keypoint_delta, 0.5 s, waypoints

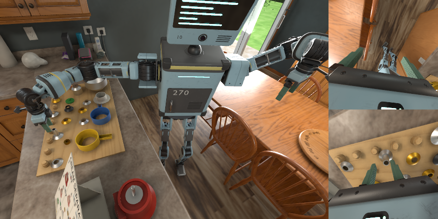R -592 689 544, 0 100 -1, -36 1 93, 40. L 598 409 573, 0 100 0, -84 0 -54, 110. Base. Camera 797, 4 69 72, 100 -6 0

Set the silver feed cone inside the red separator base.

R505562510500499500500499500 L500500500 B500500500
